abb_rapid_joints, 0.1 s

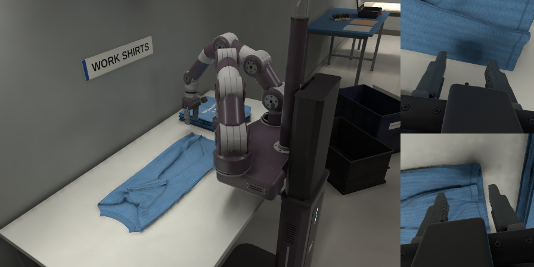R joints 4 39 19 82 9 41 -11, 514 -201 102, 0 10 -100, 0 -100 -10, 60. L joints -56 38 21 91 -5 35 61, 297 -139 74, 0 9 -100, 1 -100 -9, 58. Torso joints 709. Base. Camera -394 1020 904, 50 -71 -50, -83 -56 -4
T_ROB_R: MoveAbsJ [4.1,39.3,18.5,82.2,8.6,40.7,-10.7], vmax, fine, tool0;
T_ROB_R: g_MoveTo 60.2;
T_ROB_L: MoveAbsJ [-55.8,37.7,20.8,90.6,-5.0,35.2,60.6], vmax, fine, tool0;
T_ROB_L: g_MoveTo 57.7;
Set_torso [709.0];
Set_base [0.0,0.0,0.0];

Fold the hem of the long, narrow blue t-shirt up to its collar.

T_ROB_R: MoveAbsJ [4.5,40.8,19.2,81.5,10.1,39.3,-12.4], vmax, fine, tool0;
T_ROB_L: MoveAbsJ [-57.7,42.2,19.3,85.5,-4.5,37.5,62.0], vmax, fine, tool0;
